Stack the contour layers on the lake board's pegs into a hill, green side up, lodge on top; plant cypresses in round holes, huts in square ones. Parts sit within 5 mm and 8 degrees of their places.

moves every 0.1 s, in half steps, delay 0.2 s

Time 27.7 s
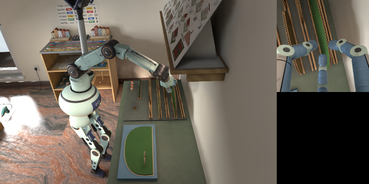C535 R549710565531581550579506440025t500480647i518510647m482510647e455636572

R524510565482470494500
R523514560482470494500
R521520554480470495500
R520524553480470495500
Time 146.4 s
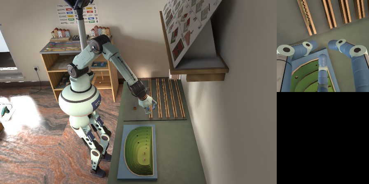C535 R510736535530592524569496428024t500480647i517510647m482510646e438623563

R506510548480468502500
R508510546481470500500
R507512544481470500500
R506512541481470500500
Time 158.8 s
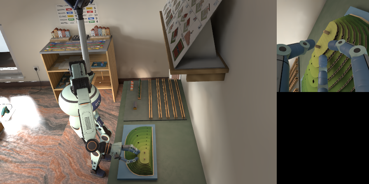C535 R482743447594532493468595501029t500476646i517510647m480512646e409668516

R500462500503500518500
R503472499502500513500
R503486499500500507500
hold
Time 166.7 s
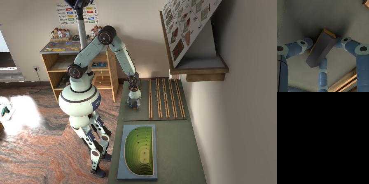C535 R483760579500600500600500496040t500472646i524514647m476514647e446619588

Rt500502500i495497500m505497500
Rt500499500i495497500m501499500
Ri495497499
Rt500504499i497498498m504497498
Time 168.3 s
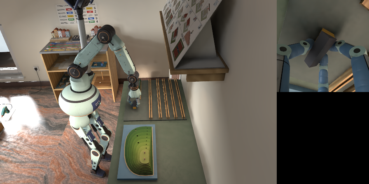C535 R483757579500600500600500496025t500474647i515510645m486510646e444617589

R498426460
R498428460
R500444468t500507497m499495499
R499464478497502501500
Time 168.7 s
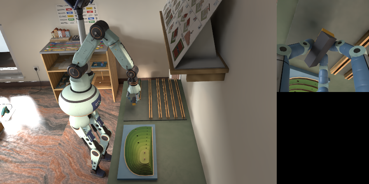C535 R483742571500600499600500495025t500474647i515510645m486510646e434609588

R501484491
Rt500507498i497497498m504497498
hold
hold
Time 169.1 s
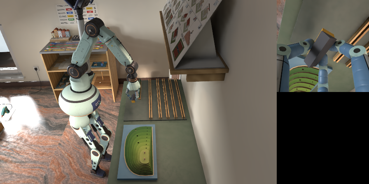C535 R483733566500600498600500494025t500474647i515510645m485510646e428605588

hold
B501497500
B502492500
R500500496 B504485500
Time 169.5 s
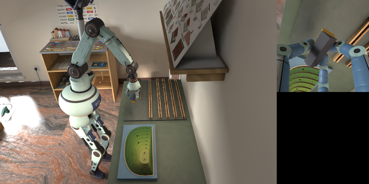C535 R483734567500600498600500494024t500474647i514510645m487510645e429606588

Rm502495499 B506479500
B508475501
B509472501
B510468500
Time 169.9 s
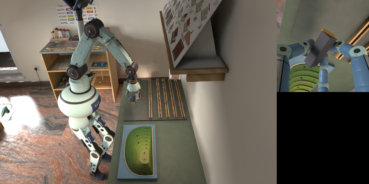C535 R482733559500600497600500494024t500474647i514510645m487510645e428606579

B511466500
B511466501
B510465501
B510467500
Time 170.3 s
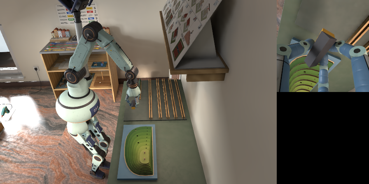C535 R482734546500600498600500494024t500474647i514510645m487510646e428606568

B509469500
R500500500 B508473500
B507477500
B506482501
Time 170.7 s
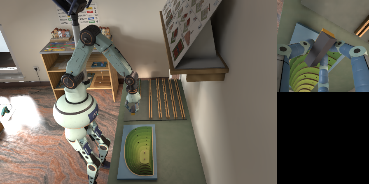C535 R482734530500600498600500494024t500474647i514510645m487510646e428606552

B504487501
B502493500
hold
hold
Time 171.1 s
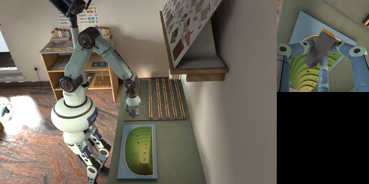C535 R482734522500600498600500495024t500474647i514510645m487510646e428605543

hold
hold
hold
R502500485
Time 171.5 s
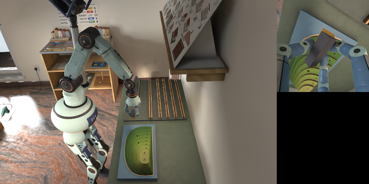C535 R482734522500600497600500494024t500474647i514510645m487510646e428606543

R508500467
R514500441
R517500420
R518500406
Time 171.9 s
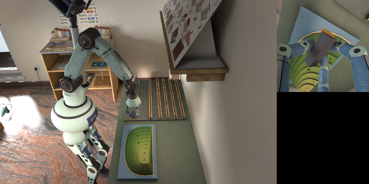C535 R483734518500600498600500494024t500474647i514510645m487510646e428606541

R520500403
R521500401
R522500399
R522500399
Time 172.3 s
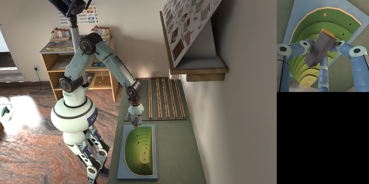C535 R487733499500600498600500495024t500474647i514510645m487510646e432611532

R521502401
R521502401
R520500403498502499500
R518502406
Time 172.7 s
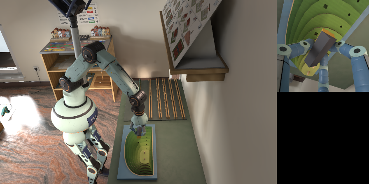C535 R491734476500600498600500494024t500474647i514510645m487510646e436620521

R516504414
R510508432
R505510445
R503510464
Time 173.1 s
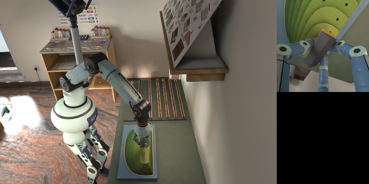C535 R495734456500600498600500494024t500474647i514510645m487510646e439631510

R501508479
R499504490
hold
hold
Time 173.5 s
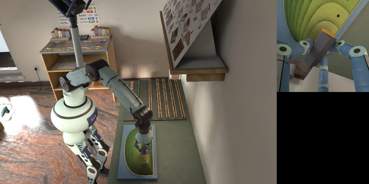C535 R496736447500600498600500494024t500474647i514510645m487510646e440638505

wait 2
R502500501
R502502501
R503506499501498503500
R503510499
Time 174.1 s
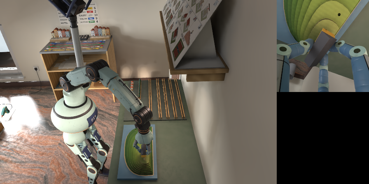C535 R496736447500600498600500494024t500474647i514510645m487510646e440637505

R503510499500498504500
R503510499500498504500
R503510499500498504500
R504510498500498504500
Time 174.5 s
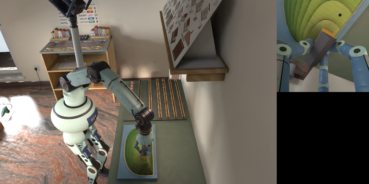C535 R496738447497600498600503495024t500474647i514510645m487510646e441640504

R503510499
R500512500
R500510500
R500510500
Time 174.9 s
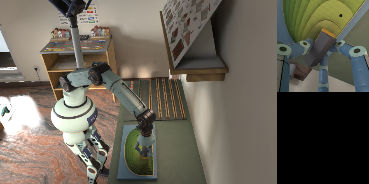C535 R497740446495600498600505496024t500474647i514510645m487510646e443643504

R500510500
R500510500
R500510500
R500510500
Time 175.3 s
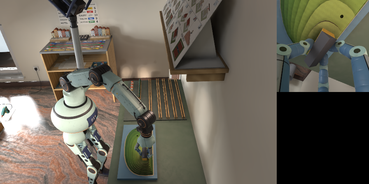C535 R497743446495600498600505496024t500474647i514510645m487510646e443644503

R500508500
R500506500
hold
R500502500502500501500
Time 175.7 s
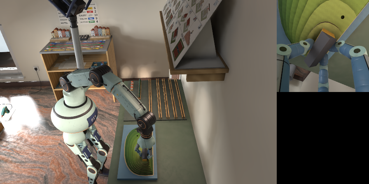C535 R497744446495600498600505496024t500474647i514510645m487510646e444645503

hold
hold
Rt500505498i499498499m502497498
Rt500502500i500499500m501499500
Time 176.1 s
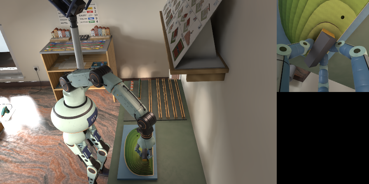C535 R497745446495600498600505496024t500474647i514511645m487511646e444645503

Rt500499500i501500500m499501500
Rt500497500i503501500m497501500
Rt500495499i505502500m495502500
Rt500487499i517508501m482508500
Rt500491500i515507502m485507501
Rt500496500m488505501
Ri506502501
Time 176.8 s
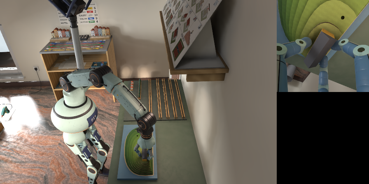C535 R497745446495600498600505496044t500465647i523515645m477515646e444645503

Ri505502501
Rt500501500
Ri505502501
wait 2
R500496500
R500488500
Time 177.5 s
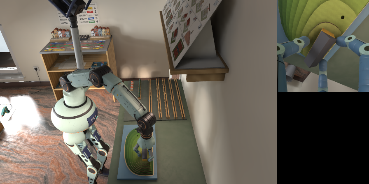C535 R497745446495600499600505496056t500464647i531518646m469518647e444645503

R502474501i500499500
R501462505i498499500
R498456522
R498458543
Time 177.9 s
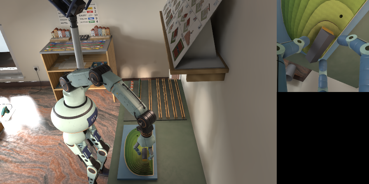C535 R497740447495600498600505496057t500464647i534519647m469518647e443644503

R499466569500498500500
R499476588500496500500
R498484598500496500500
R496490605502494501500t500506500i494497500m505497500
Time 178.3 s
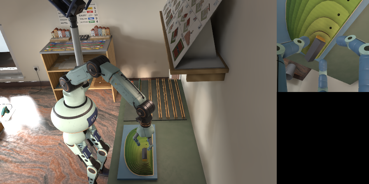C535 R497732458495600498600505497056t500464647i532518647m469518647e441633510

R497492607502494501500t500502500i497499500m502499500
R496492605503494499500t500505499i493496498m506496498
R496494605503492499500t500505500i495497500m504497500
R496496605502492501500
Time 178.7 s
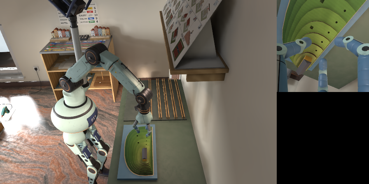C535 R496730481495600497600505502049t500467647i528516647m472516647e439621522

R497496607502492501500t500504501i497498501m502499501
R498498606503492499500t500505500i496498500m504498500
R496498605503492499500t500503499i496498499
R497498603501492498500t500506498i492496497m507496498
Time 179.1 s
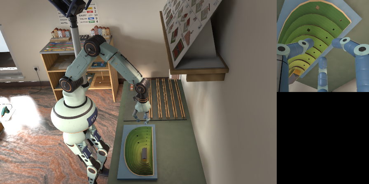C535 R496729505496600498600504508039t500473647i523514647m476514647e436614534

R498498606501490498500t500502499i498499499m501499499
R497500607502490501500t500504499i495497498m504498498
R497500603502492501500t500498501i503501501m498501501
R499502604503490499500
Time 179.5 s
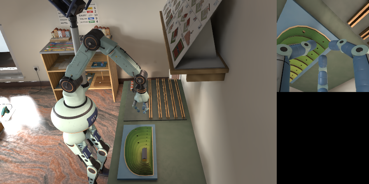C535 R495729528497600497599503515027t500478645i518511645m481511645e434609545

R498502606503490499500i504502502
R495502606503490499500i502501501
R495502606503490499500
R498504606503492499500
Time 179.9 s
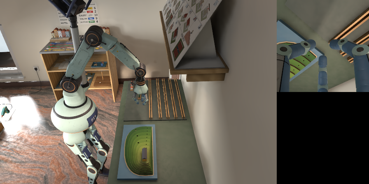C535 R495729551497600498598503522031t500476646i520512646m479512646e433607554

R498506606503492499500
R498504606503490499500
R498504606503490499500
R497506603503490499500
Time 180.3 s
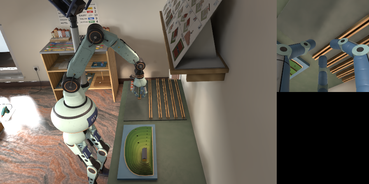C535 R494730575498600498596502529032t500476646i521512646m479512646e433607564

R498508606501490498500
R499508604501492498500
R497508603503492499500
R496510605503492499500
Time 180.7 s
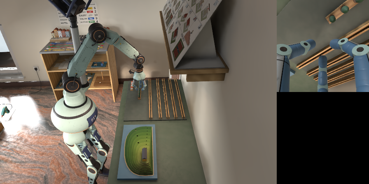C535 R494732601499600498593501536032t500476646i521512646m479512646e435611577

R496512605503492499500
R498512606503492499500
R499514604503492499500
R498516601501494498500
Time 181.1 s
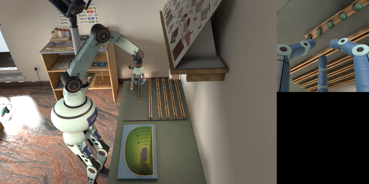C535 R493734622499600499591501541032t500476646i521512646m479512646e436614586

R497518603501494498500
R496522602
R498526598503498499500
R499530588503498499500
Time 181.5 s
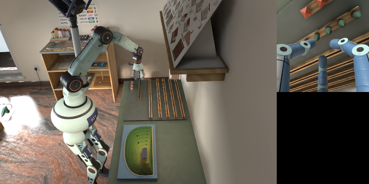C535 R493738645500600499589500545032t500476646i521512646m479512646e438623599

R498532571
R498532555
R499524534
R500516516
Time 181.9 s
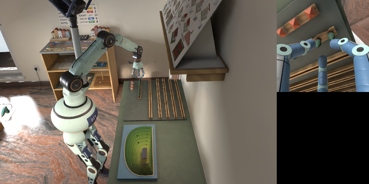C535 R493744662500600499589500546032t500476646i521512646m479512646e440634611

hold
hold
R500500500
hold
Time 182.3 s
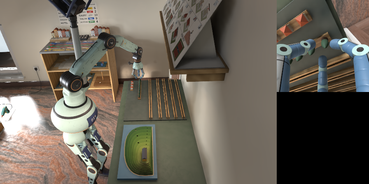C535 R493747666500600500589500546032t500476646i521512646m479512646e440638614

hold
R503506499
R507512500
R510520499
R510526499
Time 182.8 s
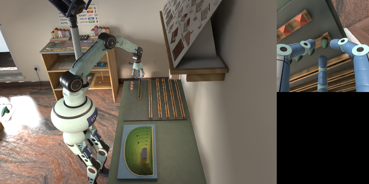C535 R493748666500600500589500546032t500476646i521512646m479512646e441638614

R507528500
R504526500
R500524500
R500522500
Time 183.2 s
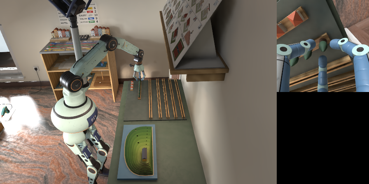C535 R495754666500600500589500546032t500476646i521512646m479512646e443642615

R500518500
R500514500
hold
R500502500
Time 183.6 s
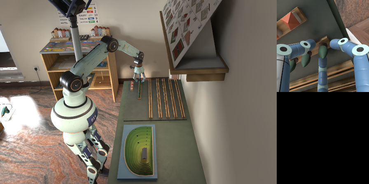C535 R495758666500600500589500546032t500476646i521512646m479512646e444645616

Rt500504500i496498500m504498500
hold
Rt500504500i496498500
Rt500504500i496498500m504498500
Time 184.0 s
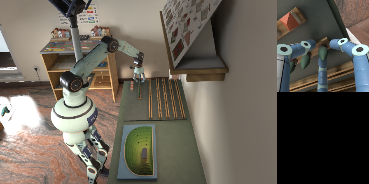C535 R495759666500600500589500546029t500478646i519511647m481511646e444646616

Rt500504500i496498500m504498500
Rt500504500i496498500
Rt500504500i496497500m504498500
Rt500504500i496497500m504498500
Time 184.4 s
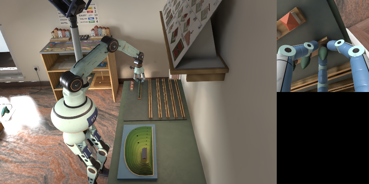C535 R495759666500600500589500546018t500483646i515509647m485509646e444646616

Rt500504500i496497500m504498500
Rt500505500i499500500m504497500
Rt500502499i496498498m503498498
Rt500505497i492495495m507496496
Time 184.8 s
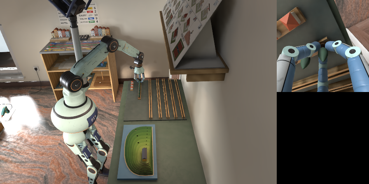C535 R495759666500600500589500546012t500486647i512507647m488507647e444646616

Rt500506496i489493494m509494494
Rt500505497i491495495m507496496
Ri492496496
hold
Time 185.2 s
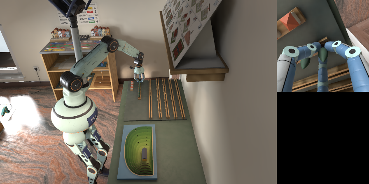C535 R495759666500600500589500546009t500488646i511506647m489507646e444646616

hold
R500494500
R500486500
R499472497
R500460493
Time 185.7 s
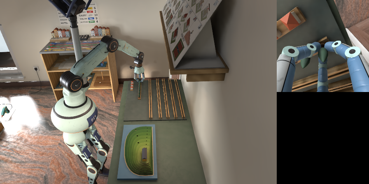C535 R495758666500600500589500546009t500487646i511506646m489506646e444645616

R501452475
R501448454499498502500
R500452430
R502462410
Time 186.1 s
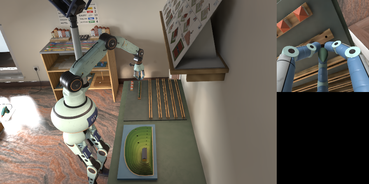C535 R495749662500600500589500546009t500487646i511506646m489506646e442639613

R502470399t500505497i491495495m508496495
R502476394t500506497m509496495
R503480393t500507497i490494494m510495495
R503484393i489494494m510495495
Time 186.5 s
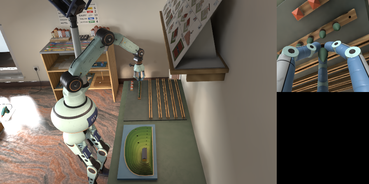C535 R495741642500600500588500547009t500487646i511506646m489506646e440627601

R502486394499502502500
R503488393
R503490393
R501490392
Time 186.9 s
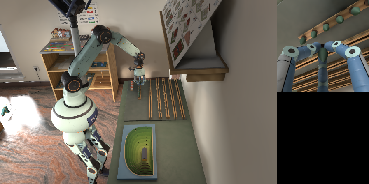C535 R495737619500600501589500546009t500488646i511506646m489506646e439617588

R501490392
R501492392
R503494393
R502496390
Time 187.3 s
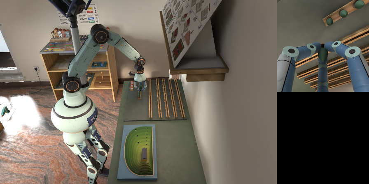C535 R496735595499600501589500546009t500488646i511506646m489506646e437612576

R503496393
R502496394
R503496393
R502498390
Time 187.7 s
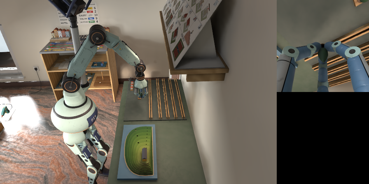C535 R496734571499600501589500546009t500488646i511506646m489506646e436609564

R502498394
R502498394
R503500393
R503502393
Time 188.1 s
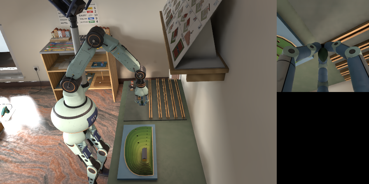C535 R496733547499600501589500546009t500488646i511506646m489506646e435609554

R503502393
R502504390
R503504393
R503504393
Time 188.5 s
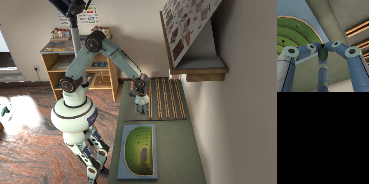C535 R497734523499600501589500546009t500488646i511506646m489506646e436611543

R501506392
R501508392498502499500
R503510393
R503510397
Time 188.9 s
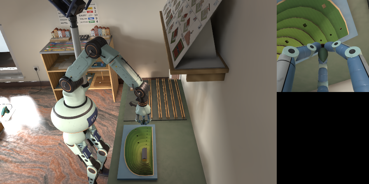C535 R497735499499600501589500546009t500488646i511506646m489506646e438616532

R502512402
R503516404
R501518419
R501514440
